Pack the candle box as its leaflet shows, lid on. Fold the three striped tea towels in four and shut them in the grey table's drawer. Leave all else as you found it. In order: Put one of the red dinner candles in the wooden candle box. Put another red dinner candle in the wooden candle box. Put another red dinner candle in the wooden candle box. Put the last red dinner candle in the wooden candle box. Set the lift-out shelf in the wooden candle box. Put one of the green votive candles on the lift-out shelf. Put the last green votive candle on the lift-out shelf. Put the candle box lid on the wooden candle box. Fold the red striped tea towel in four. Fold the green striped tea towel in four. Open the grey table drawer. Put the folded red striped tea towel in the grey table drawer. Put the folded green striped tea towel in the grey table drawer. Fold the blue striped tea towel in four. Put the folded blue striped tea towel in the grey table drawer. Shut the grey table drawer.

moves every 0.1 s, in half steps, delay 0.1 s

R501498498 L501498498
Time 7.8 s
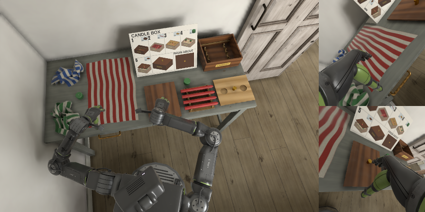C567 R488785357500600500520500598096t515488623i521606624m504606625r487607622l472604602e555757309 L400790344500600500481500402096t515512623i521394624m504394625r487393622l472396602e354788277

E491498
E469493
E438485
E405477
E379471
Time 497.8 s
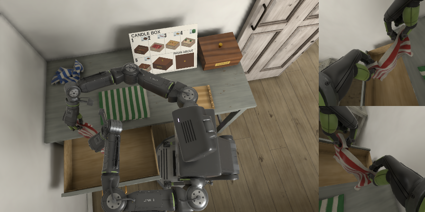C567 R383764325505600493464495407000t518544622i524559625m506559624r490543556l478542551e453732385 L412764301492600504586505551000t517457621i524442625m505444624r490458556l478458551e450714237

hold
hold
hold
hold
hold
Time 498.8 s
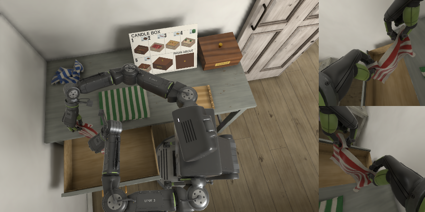C567 R383764325505600493464495407000t518544622i524559625m506559624r490543556l478542551e453732385 L412764301492600503586505551000t517457621i524442625m505444624r490458556l478458551e450714237

hold
hold
hold
hold
hold
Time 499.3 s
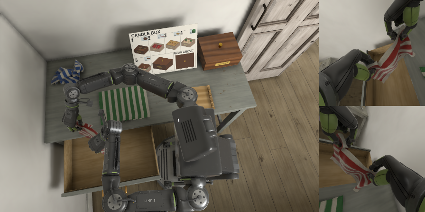C567 R383764325505600493464495407000t518544622i524559625m506559624r490543556l478542551e453732385 L412764301492600503586505551000t517457621i524442625m505444624r490458556l478458551e450714237

hold
hold
hold
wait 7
R501498496500502502500 L497498493500502500500
R500500492498506501500 L493500486500506500500
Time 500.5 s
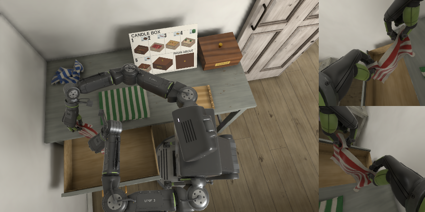C567 R383764325505600493463495407000t518544622i524559625m506559624r490543556l478542551e453732386 L412764301492600503586505551000t517457621i524442625m505444624r490458556l478458551e450714237

R497502487495512503500 L485504476500512500500
R494504482493518504500 L477504468502518499500
R493506478492522506500 L469506458502520499500
R492508473492526506500 L466506453502522499500
R490510473490526506500 L464508452500524498500
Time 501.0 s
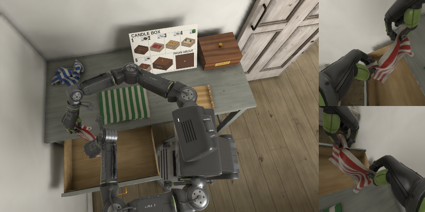C567 R381766321499599487450488414000t518544622i524559625m506559624r490543556l478542551e454735389 L405766293494600505592504538000t517457621i524442625m505444624r490458556l478458551e452717224

R490510473490526506500 L464508452500526498500
R490512473492526508500 L462510454502524499500
R489514469492526508500 L461510456502524499500e515510454
R487514466492526508500 L461512458500524498500
R487516466492528508500e497498493 L461512458500522500500
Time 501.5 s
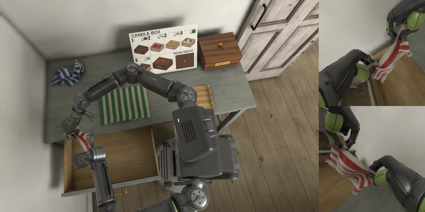C567 R377770313489597480431478431000t517544622i524559625m506559624r490543556l478542551e455737389 L394769281498600506599501515000t517457621i524442625m505444624r490458556l478458551e455720211

R487518466494528509500 L460514460502522499500
R487520468494526509500 L458514459502522499500
R486524472494524509500t501520490 L458516461500522498500
R483528475496520507500 L461518464500522500500
R479532483499516506500 L464526471500516500500
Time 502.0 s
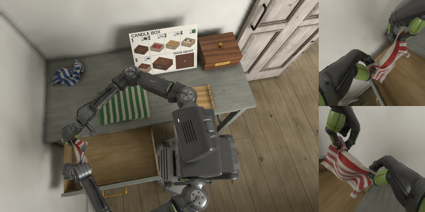C567 R372776304476595478419468451000t517544622i524559625m506559624r490543556l478542551e453739384 L382774270502600507600498493000t517457621i524442625m505444624r490458556l478458551e457726206

R476536488501510504500 L464530477498508500500
R475540492501508502500 L466536486498500500500
R475542494502508500500 L467542490498494501500
R475542494502508500500 L471548493496492501500
R474540496503508503500 L470548495496492501500
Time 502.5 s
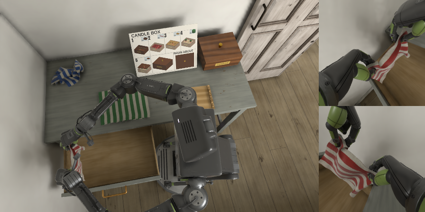C567 R364787301473594482415467459000t517544622i524559625m506559624r490543556l478542551e450746376 L372785264503600505600497490000t517457621i524442625m505444624r490458556l478458551e454732211

R474540496503508503500 L470548495498492501500
R475542494501508502500e491516459 L470548495498492501500e488522540
R475542494501508502500 L470546495495492503500
R475538494503508503500 L470544495496494501500
R477536494503506503500 L474542496498494501500
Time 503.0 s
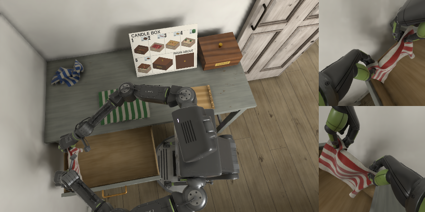C567 R356800300470594486413467464000t517544622i524559625m506559624r490543556l478542551e448751365 L363799263503600502600497498000t517457621i524442625m505444624r490458556l478458551e451739222

R481530495501506502500 L479536495498494501500
R488520497 L486524497498496501500
R494510499502502500500 L494512499
R500504502502502500500 L498502500500498502500
hold
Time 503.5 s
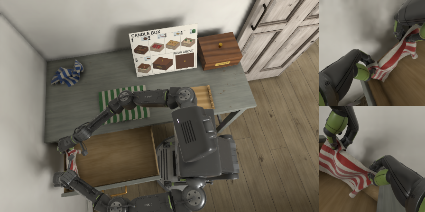C567 R351807299469594489412467467000t517544622i524559625m506559624r490543556l478542551e448754358 L358807262502600500600498501000t517457621i524442625m505444624r490458556l478458551e450744229

hold
hold
L504498499
hold
R504496501
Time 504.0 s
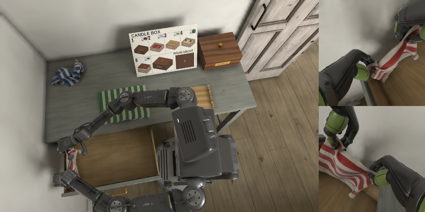C567 R351807299469594489412467467000t517544622i524559625m506559624r490543556l478542551e448754358 L358807262502600500600498502000t517457621i524442625m505444624r490458556l478458551e450744229

hold
hold
R504496501
hold
hold
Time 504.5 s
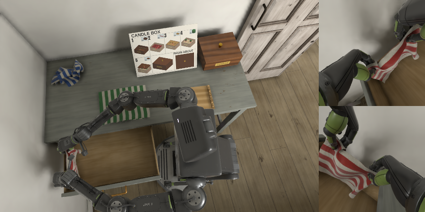C567 R351807299469594489412467467000t517544622i524559625m506559624r490543556l478542551e448754358 L358807262502600500600498502000t517457621i524442625m505444624r490458556l478458551e450744229

hold
hold
hold
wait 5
R504502501 L504502501
R506508501 L506508501
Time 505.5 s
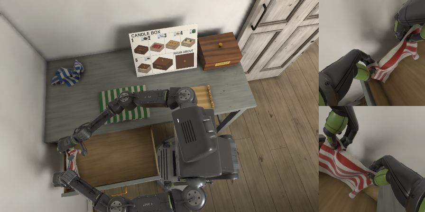C567 R351807299469594489412467467000t517544622i524559625m506559624r490543556l478542551e448754358 L358807262502600500600498502000t517457621i524442625m505444624r490458556l478458551e450744230

R510518502 L508518502
R512526503 L512526501
R516534504 L518534502
R522536503 L522536501
R528534504 L526534504
